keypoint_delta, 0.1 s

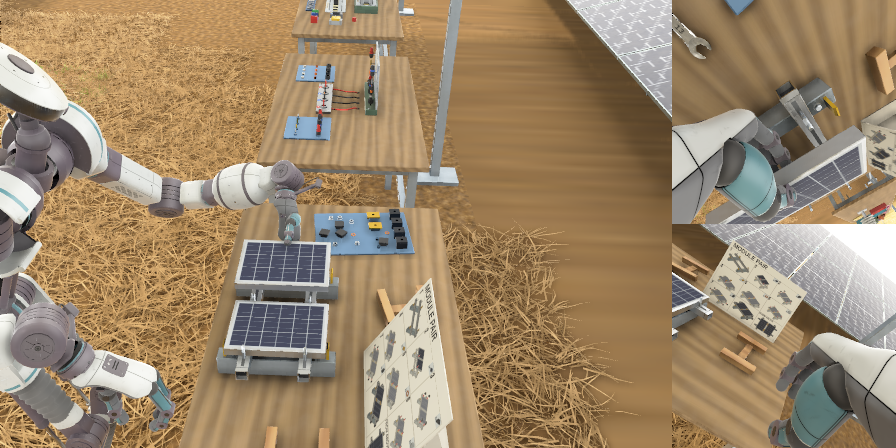R -338 946 751, 1 100 0, 100 -1 -2, 40, tips 21 28 153, 33 89 154, 9 89 155. L -113 1073 1456, -3 -9 -100, 1 -100 9, 16, tips 22 -41 153, 33 -78 154, 10 -78 153. Base. Camera 1232, 1 56 83, 100 -2 0

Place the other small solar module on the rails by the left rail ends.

R499500500496500500505500500t500500499i500500500 L500513500501513499501483501t503462483i497519493m498518493 B500500500
